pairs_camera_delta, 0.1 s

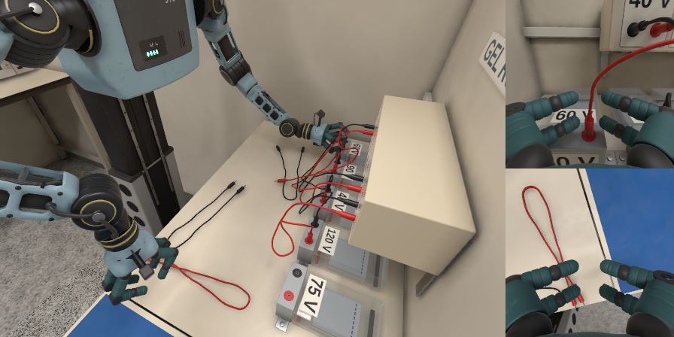R -205 229 505, 14 81 56, -69 49 -53, 23, tips 19 -20 109, 19 20 109, -19 20 109, -19 -20 109. L 339 -100 879, 90 26 -36, -44 57 -70, 24, tips 19 20 109, 19 -20 109, -19 -20 109, -19 20 109. Base. Camera 580, -2 -78 -63

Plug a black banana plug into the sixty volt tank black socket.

R: position x=-1 y=+1 z=+0 grip=+1 thumb thumb_x=+0 thumb_y=+0 thumb_z=+0 index index_x=+0 index_y=+0 index_z=+0 middle middle_x=+0 middle_y=+0 middle_z=+0 ring ring_x=+0 ring_y=+0 ring_z=+0 | L: position x=-8 y=-3 z=+3 grip=-1 thumb thumb_x=+0 thumb_y=+0 thumb_z=+0 index index_x=+0 index_y=+0 index_z=+0 middle middle_x=+0 middle_y=+0 middle_z=+0 ring ring_x=+0 ring_y=+0 ring_z=+0 | base forward=+0 left=+0 turn_left=+0.0
